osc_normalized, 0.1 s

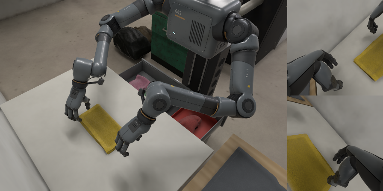R 679 -124 196, -10 -3 -99, 95 29 -10, 51, tips 16 13 124, 27 80 124, 6 81 124, -16 81 121. L 643 171 263, 0 -1 -100, -99 15 0, 50, tips 17 -13 124, 27 -80 125, 6 -80 125, -16 -80 121. Base. Camera 872 490 953, -46 -49 -74, -73 69 0

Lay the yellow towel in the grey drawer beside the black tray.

[0.000, 0.000, 0.000, -0.003, -0.002, 0.005, -0.08, 0.000, 0.000, 0.000, 0.000, 0.000, 0.000, 0.000, 0.000, 0.000, 0.000, 0.000, 0.000, -0.001, 0.005, 0.002, 0.000, 0.000, 0.000, -0.06, 0.000, 0.000, 0.000, 0.000, 0.000, 0.000, 0.000, 0.000, 0.000, 0.000, 0.000, 0.000, 0.000, 0.000, 0.000]
